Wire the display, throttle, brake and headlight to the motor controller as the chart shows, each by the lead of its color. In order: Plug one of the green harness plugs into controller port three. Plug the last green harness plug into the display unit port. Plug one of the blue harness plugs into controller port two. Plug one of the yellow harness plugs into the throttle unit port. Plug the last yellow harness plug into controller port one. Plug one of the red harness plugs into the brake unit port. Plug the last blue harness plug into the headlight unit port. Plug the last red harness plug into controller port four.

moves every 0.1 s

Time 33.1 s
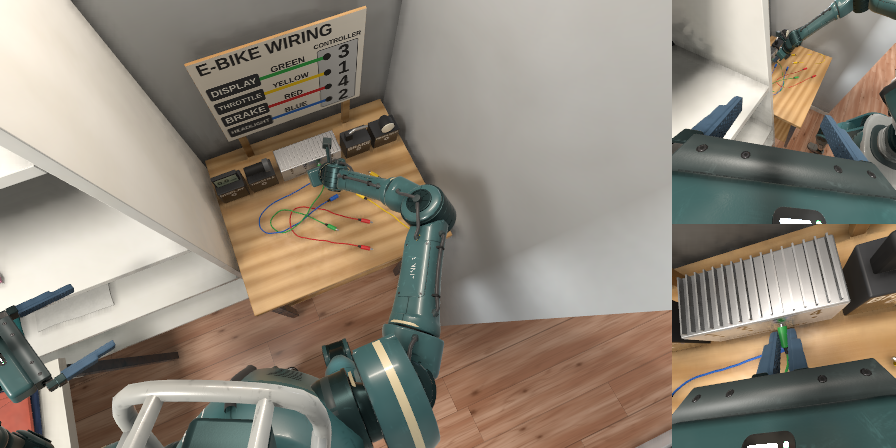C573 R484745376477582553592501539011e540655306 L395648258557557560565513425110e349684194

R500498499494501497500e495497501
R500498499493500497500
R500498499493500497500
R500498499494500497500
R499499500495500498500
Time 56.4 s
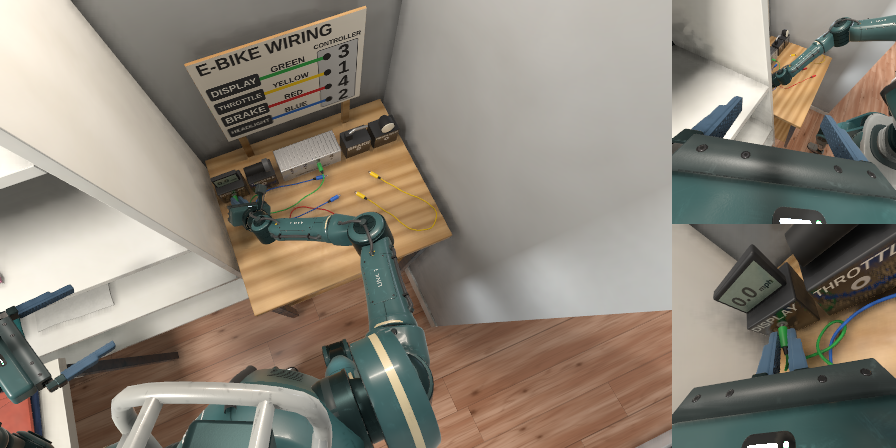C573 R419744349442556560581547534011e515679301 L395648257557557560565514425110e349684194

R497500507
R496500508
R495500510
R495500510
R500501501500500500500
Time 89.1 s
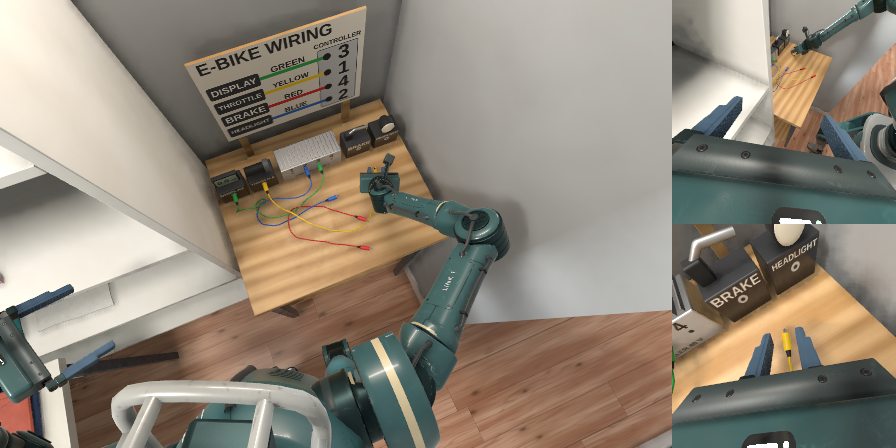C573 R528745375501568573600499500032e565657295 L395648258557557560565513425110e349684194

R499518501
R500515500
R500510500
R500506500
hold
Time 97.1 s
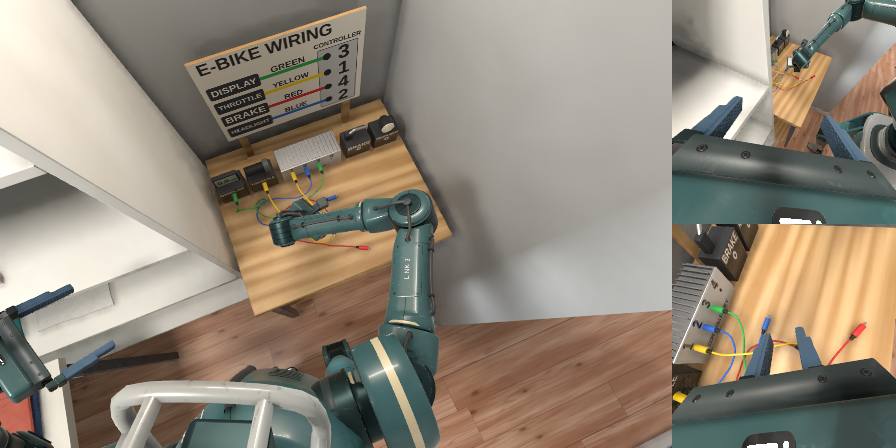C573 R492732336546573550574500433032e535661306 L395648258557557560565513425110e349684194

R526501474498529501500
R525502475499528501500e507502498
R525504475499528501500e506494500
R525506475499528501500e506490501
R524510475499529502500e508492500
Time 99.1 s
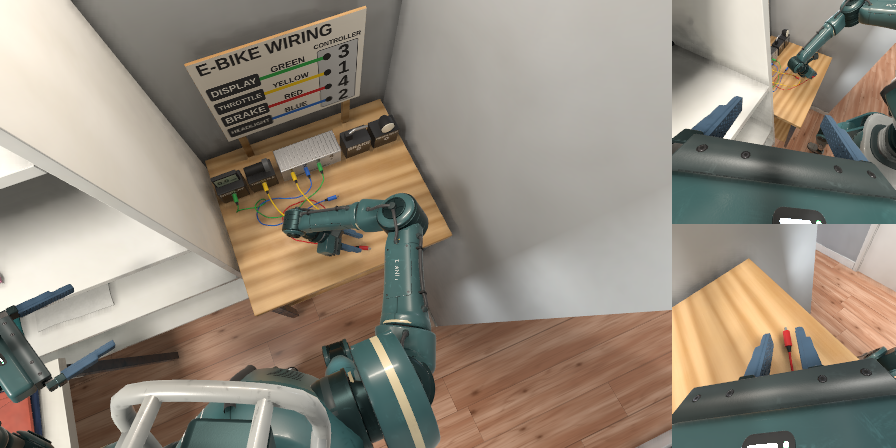C573 R514742314579561492489500401032e530665306 L395648258557557560565513425110e349684194

hold
R500489500500500502500e503486503
R501481500500501503500e507478504
R501494501501501506500e508487502
R501515500501501507500
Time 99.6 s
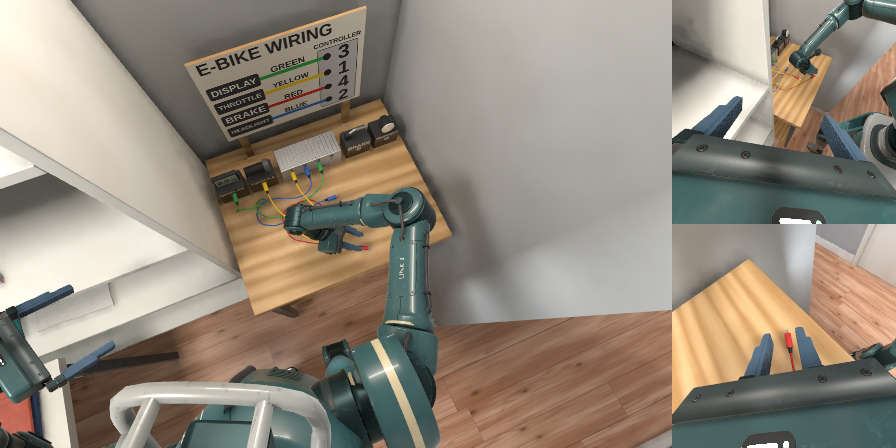C573 R514739314574566492488501401032e533659307 L395648257557556560565513425110e349684194

R501517500
R500507500500500502500
hold
hold
R501488498
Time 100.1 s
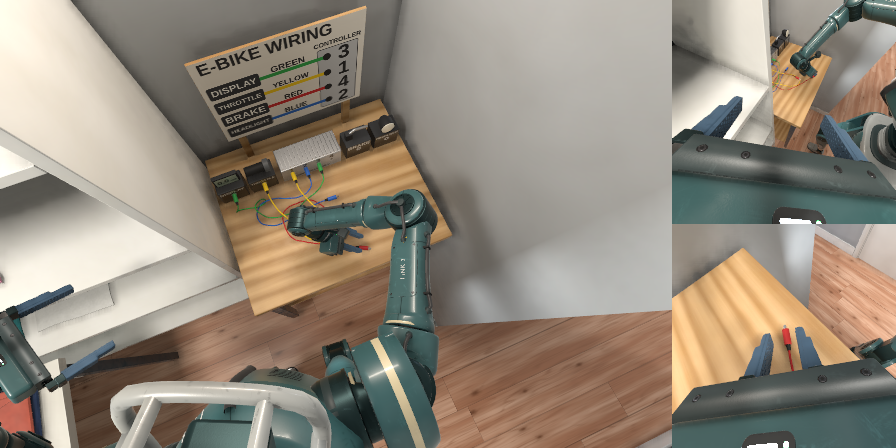C573 R514742314572569492488500401032e534661307 L395648258557557560565513425110e349684194

R502475496
R502467496
R501466498
R499471502e502479502
R498478505e495477503
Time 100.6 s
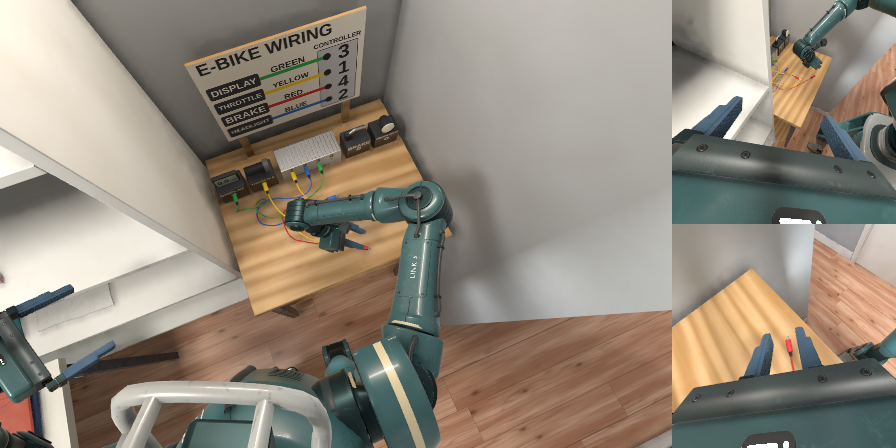C573 R515727313572569492488501401032e539652307 L395648258557557560565513425110e349684194

R498487504
hold
hold
hold
hold
R500505500
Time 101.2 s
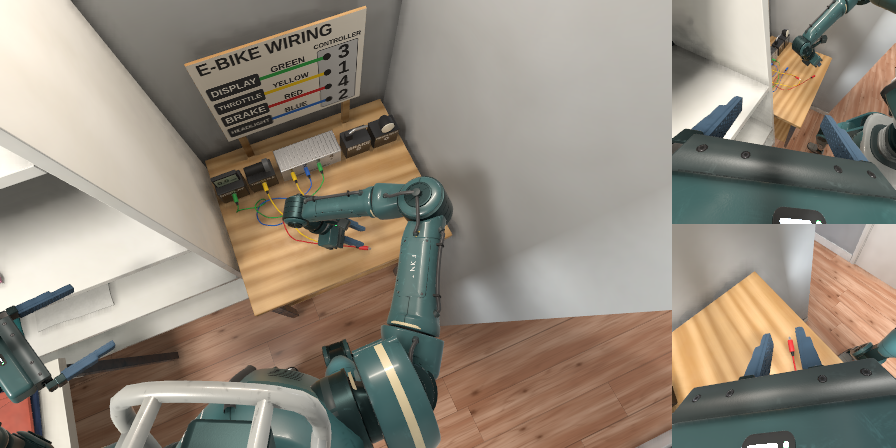C573 R514724314572569491488500401032e538649307 L395648258557557560565513425110e349684194

R499513501e496513500
R499518500e498517499
R500513500
R500505500
hold
hold
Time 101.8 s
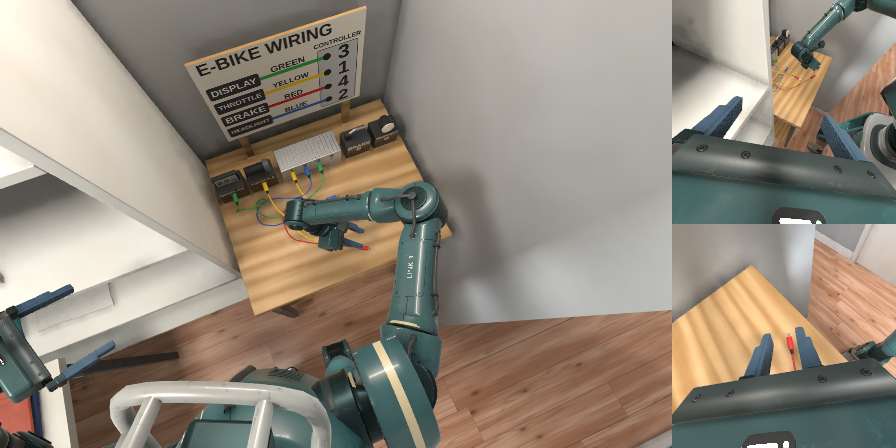C573 R514730314572568491488500401032e537653307 L395648258557557560565513425110e349684194

hold
R503513499500500498500
R506526499500500496500
R508534499499500495500
R507534500500500495500
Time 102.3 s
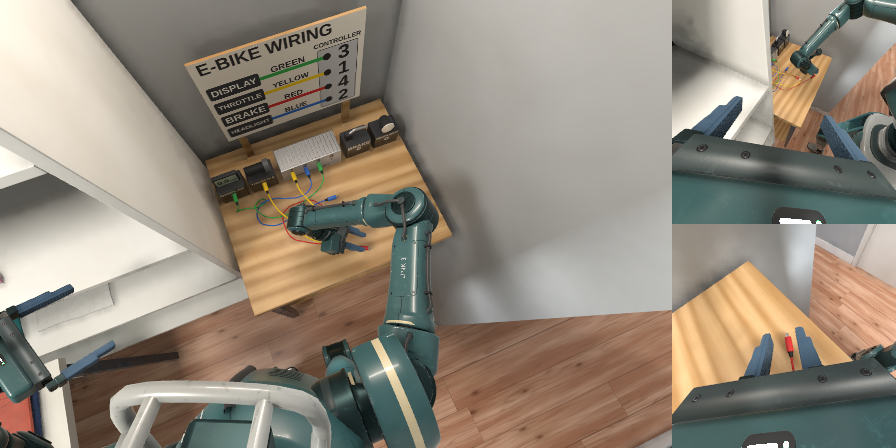C573 R516739314576565491488500401032e534659307 L395648258557557560565513425110e349684194

R505530499500499496500
R503523499500499497500
R502518500
R501515500
R500511500
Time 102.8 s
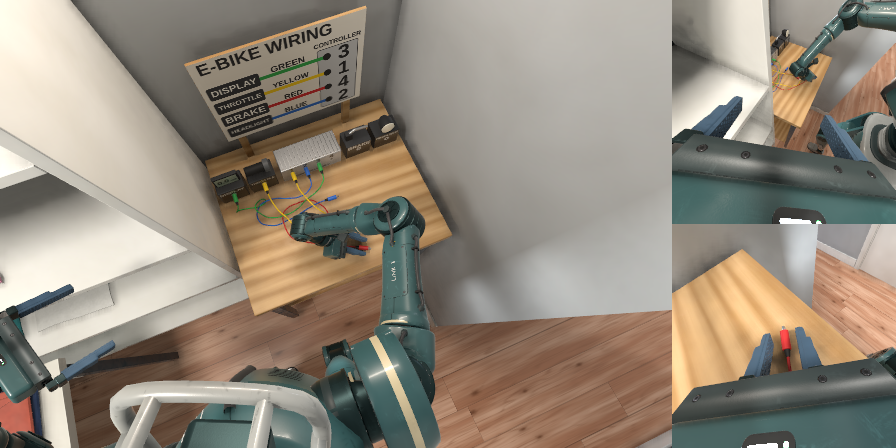C573 R518752314579561491489501401032e529668305 L395648258557557560565513425110e349684194

R499507500
hold
R500501500
R500501500500500500468
hold
hold
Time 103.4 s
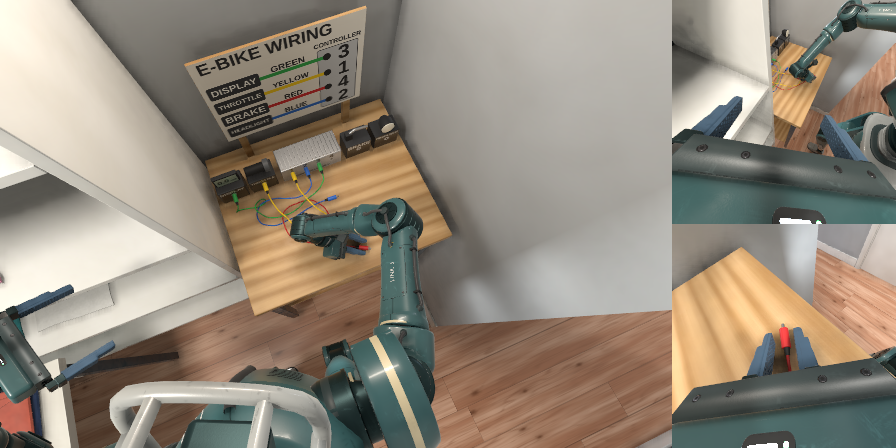C573 R518752314579561492489501401027e528669305 L395648258557557560565513425110e349684194

hold
hold
hold
hold
hold
R500488500499494501500e502488504
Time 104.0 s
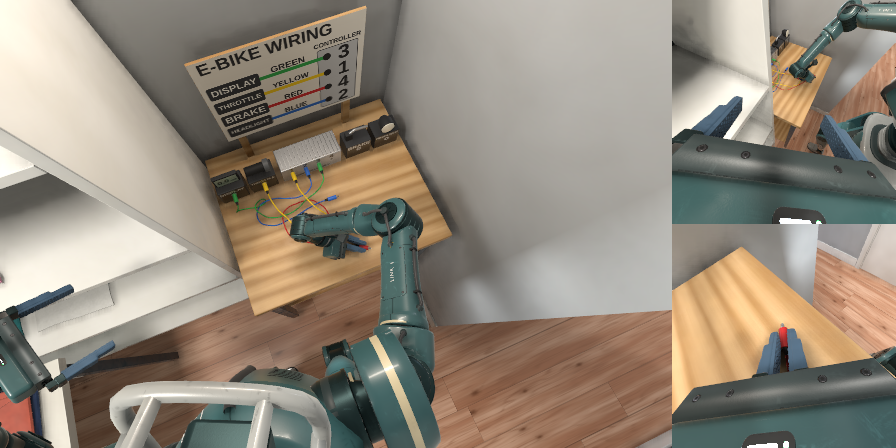C573 R518752314579561492489501401011e528669305 L395648258557557560565513425110e349684194

R500475502499488501500
R500469512500480500500
R501473521500474499500
R502480529500471499500
R502487533500471500500
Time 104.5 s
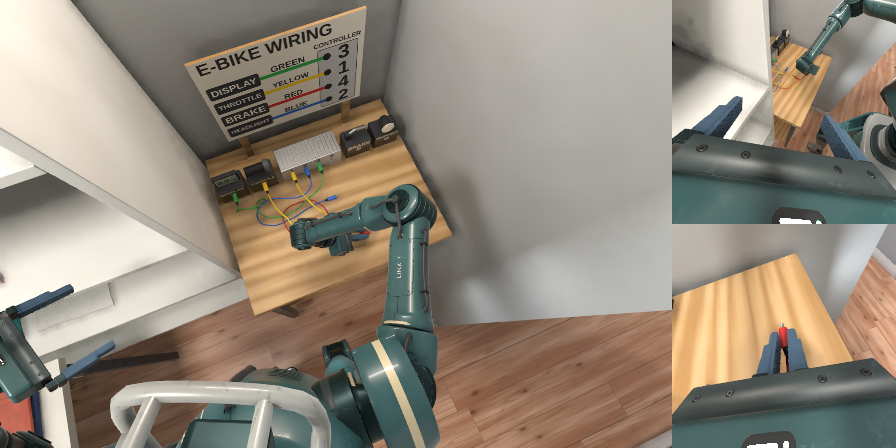C573 R518739323575561525531500405011e532657308 L395648258557557560565513425110e349684194

R502493536500471500500
R501497537500471500500e518492498
R502499537500471500500e529501494
R502500537500471501500e537507490
R502500536501471501500e540507487
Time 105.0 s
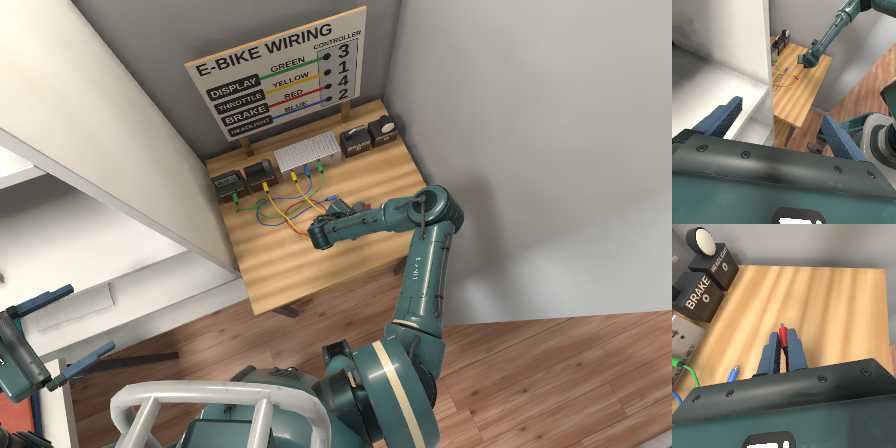C573 R519738340556561556571499430011e544654305 L395648258557557560565513425110e349684194

R502500536501471500500e541508484
R502500537501470500500e540506482
R502500538500471500500e537500482
R502500538500471501500e532500482
R502500537500471501500
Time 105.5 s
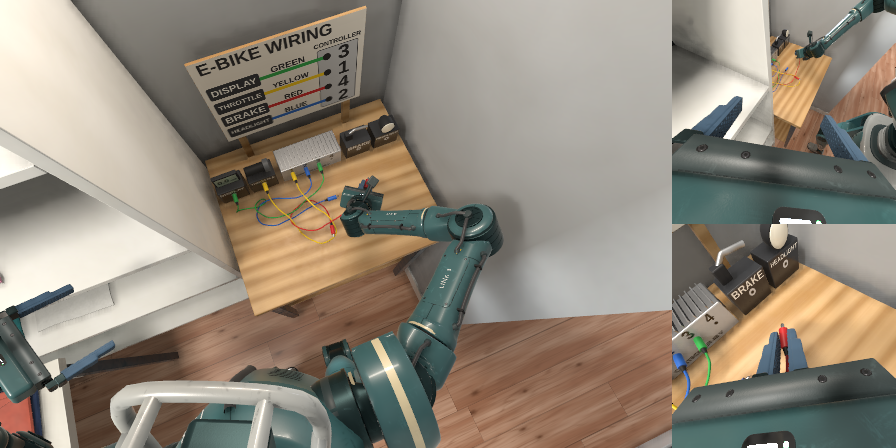C573 R520738360520561576597499476011e562656297 L395648258557557560565513425110e349684194

R502502536500470500500
R500504537500470500500
R498507537500471501500
R497509535500473501500
R496511527500480501500
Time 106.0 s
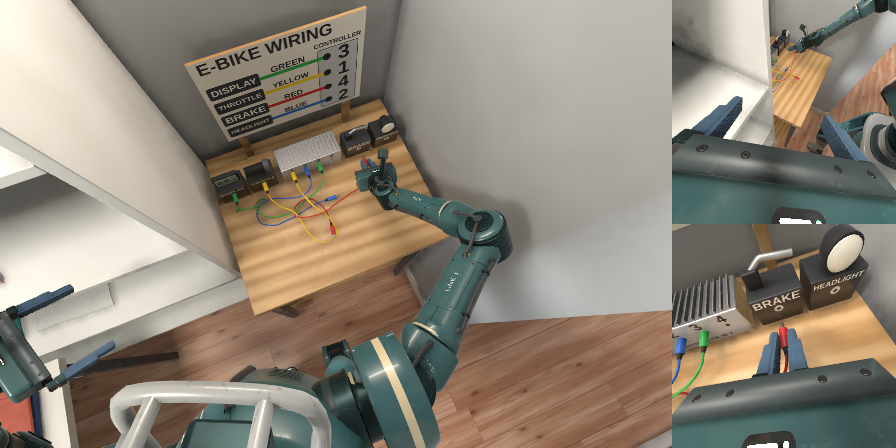C573 R519741378479561576596498528011e566656294 L395648258557557560565513425110e349684194

R496512519500489500500
R497509510500495500500
hold
hold
hold
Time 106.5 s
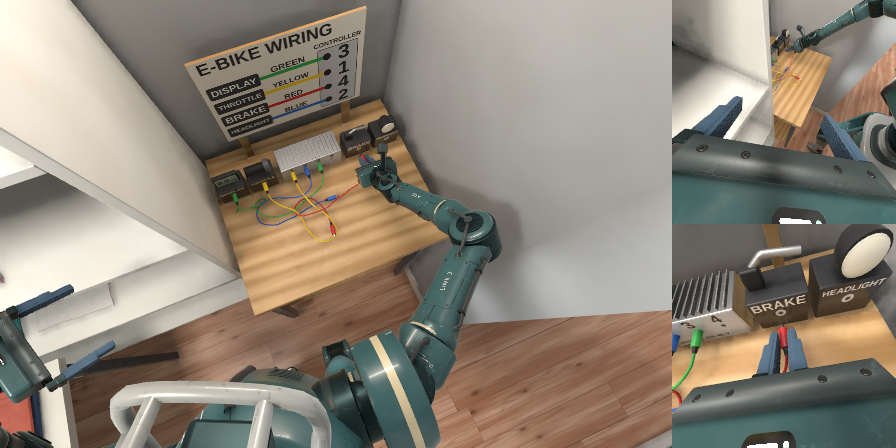C573 R518744383471561573592498538011e564661295 L395648258557557560565513425110e349684194

R500500501
hold
hold
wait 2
R500500502
R499500504500500501500
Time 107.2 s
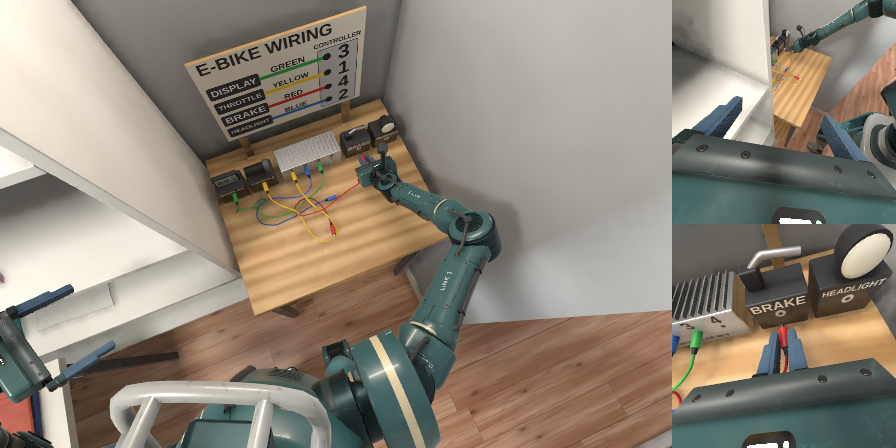C573 R518744384471561573592498538011e563661295 L395648258557557560565513425110e349684194

R498499505
R498499505
R498500506
R497500506
R497500505
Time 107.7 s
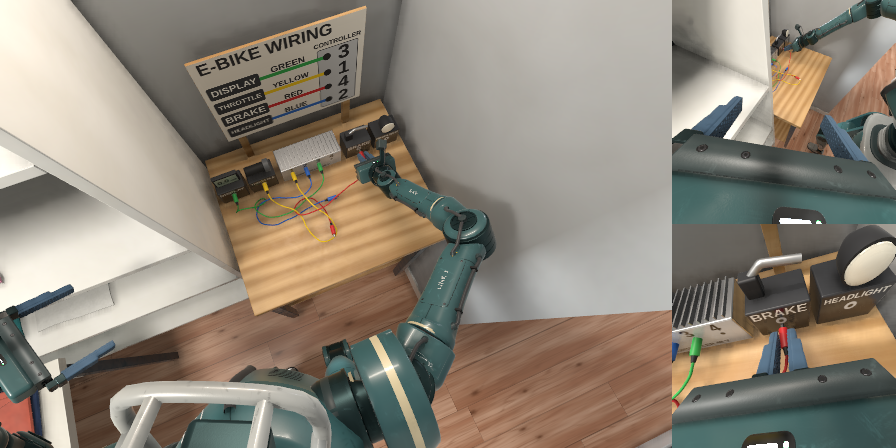C573 R517744387470561573592499538011e561662297 L395648258557557560565513425110e349684194

R498500505
R498500505
R498500506
R498500507
R498500507
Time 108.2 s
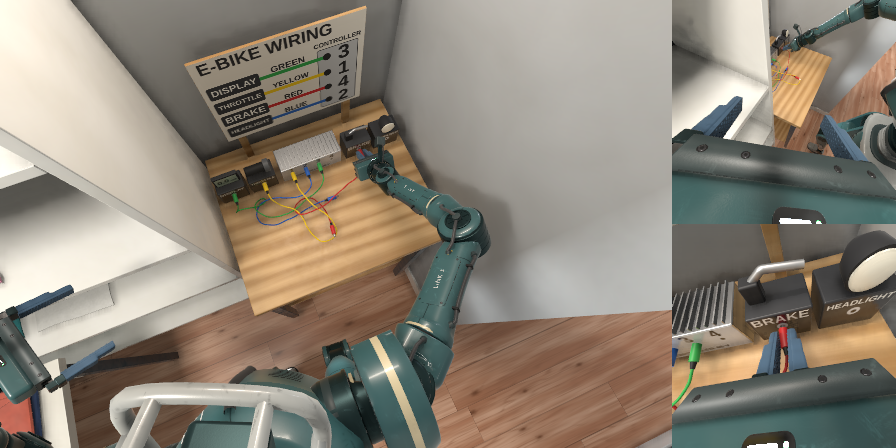C573 R516744388470561573592499538011e559662298 L395648257557557560565513425110e349684194

R497500508
R497500510
R496500511
R496500510
R500500501
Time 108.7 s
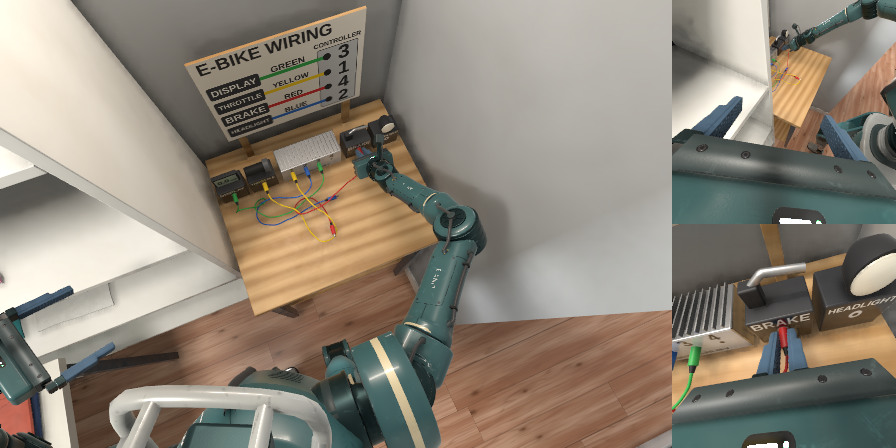C573 R516744390470562573592499538011e557662299 L395648257557556560565514425110e349684194

hold
hold
R500500501500500500500
hold
hold
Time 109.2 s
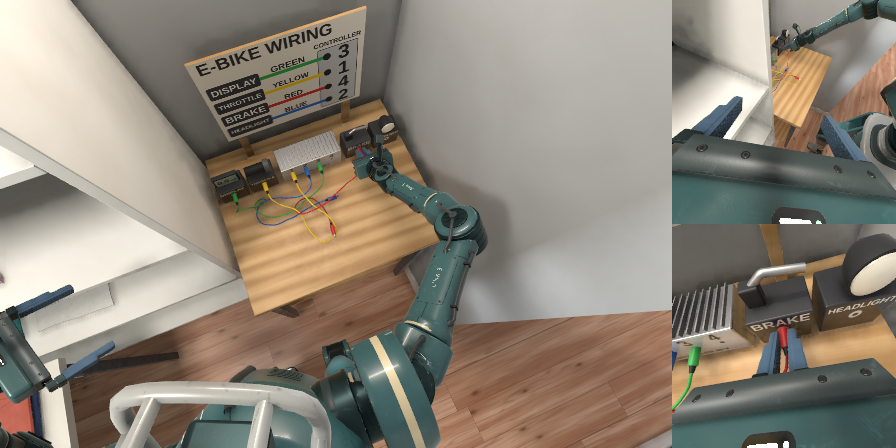C573 R516744390470562573592499538011e558662298 L395648258557557560565513425110e349684194

hold
R500500500
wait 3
R501500500500500501521
hold
hold
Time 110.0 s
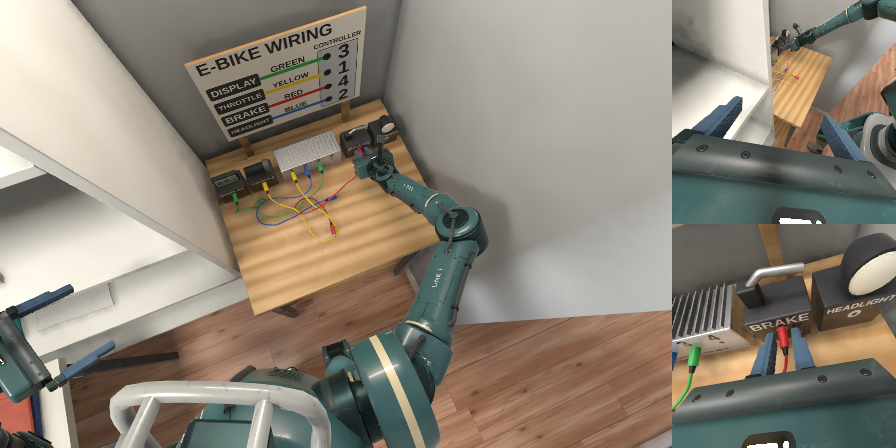C573 R516744390470561573593500538026e558662298 L395648258557557560565513425110e349684194

R499500499
hold
hold
R501493497500502499500
R502481491500504499500
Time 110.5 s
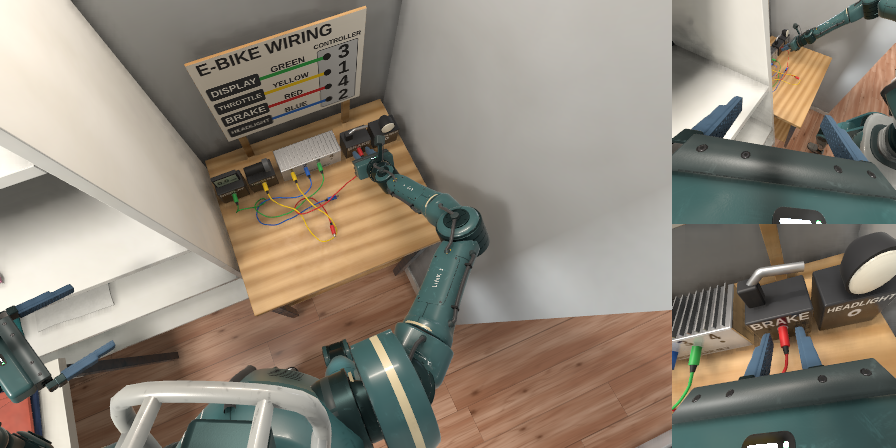C573 R516744389470561573593500538032e559661298 L395648258557557560565513425110e349684194

R501474486499511500500
R500479483496520500500e503475502
R497486481494526499500e499490502
R495492478493529498500e493498504
R492495477493529499500
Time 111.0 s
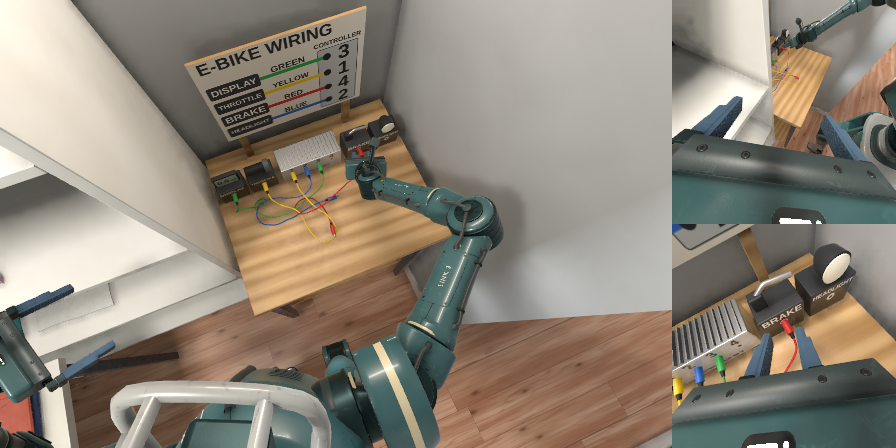C573 R515733380498566575600500502032e560651299 L395648258557557560565513425110e349684194

R489497478494529500500
R489498479494529501500
R489500478494529502500
R489501478495529502500
R488502479495529503500
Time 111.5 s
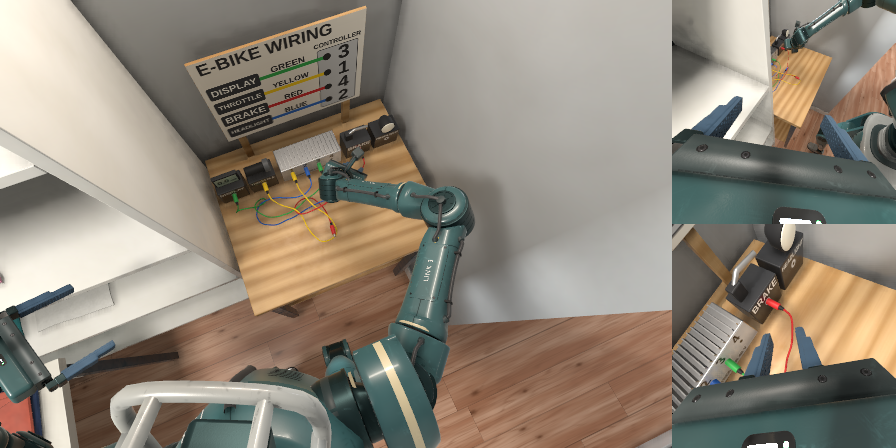C573 R510732370529573562590501457032e547652305 L395648258557557560565513425110e349684194

R488504479495528503500
R489506479495528503500
R489508480496529504500e473509504
R490510481497529505500e475510503
R491514483497526505500
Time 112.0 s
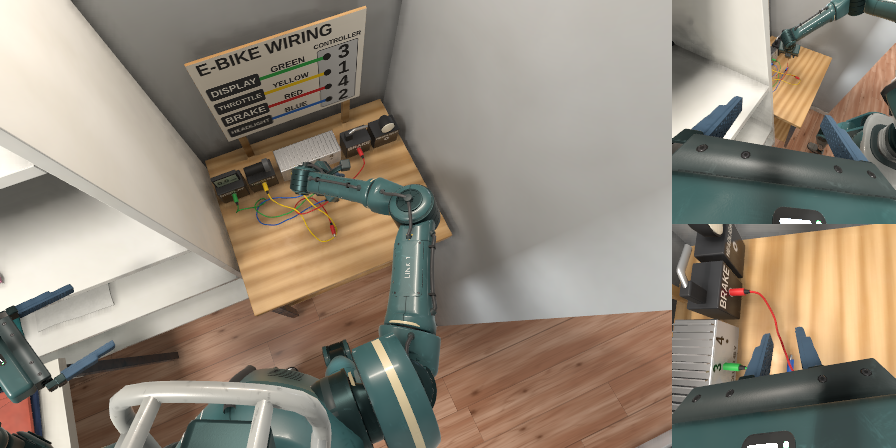C573 R504735360549580535556501417032e534657307 L395648258557557560565513425110e349684194

R492518484497523504500
R495515489499517503500
R498507495500508501500
hold
hold
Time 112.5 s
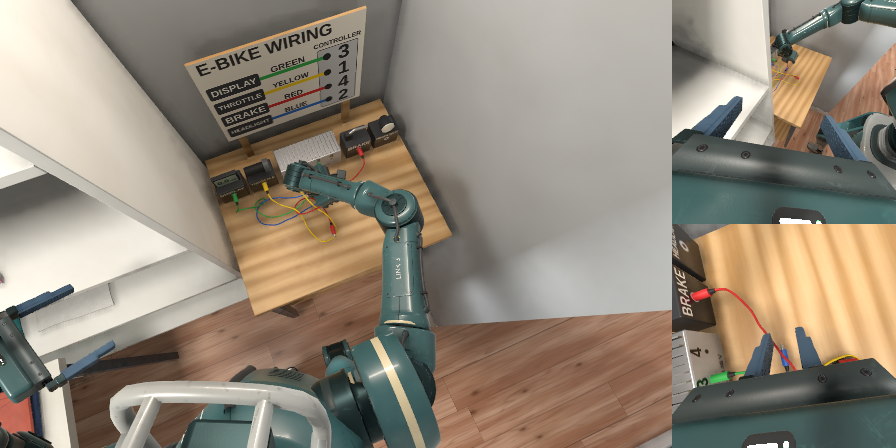C573 R502741354553583517529501404032e528662307 L395648258557557560565513425110e349684194

hold
hold
R504509499500499501492
R509517498500498501500
R509521498499498500500
R505520499499498500500
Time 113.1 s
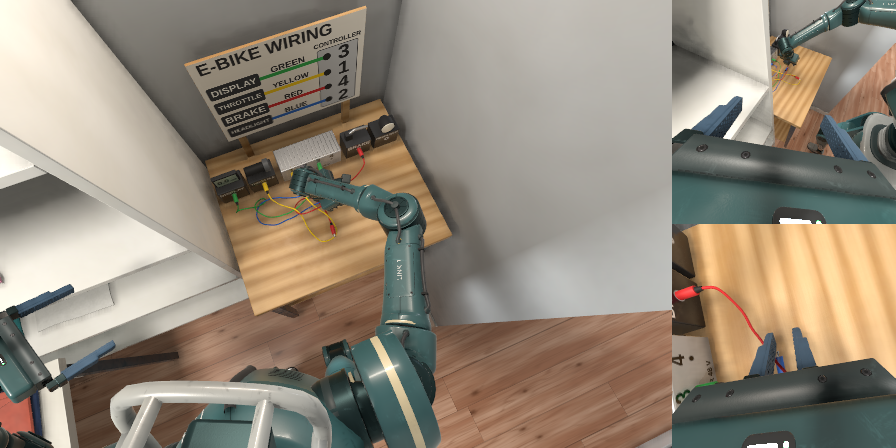C573 R504748353552584518532500405024e530665306 L395648258557557560565513425110e349684194

R502517500500498500500
R501514501
R498508506
R495503510
R493500512
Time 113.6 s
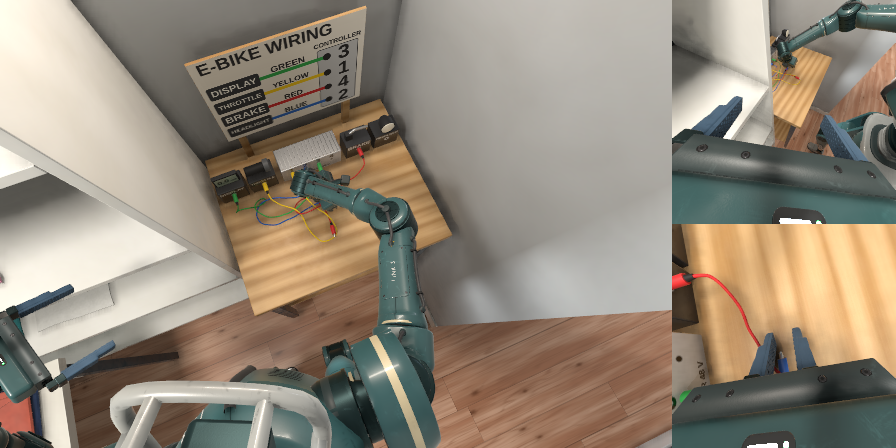C573 R504752356552583519533501406024e526669305 L395648258557557560565513425110e349684194

R495500510
R497500506
R499500503
hold
hold
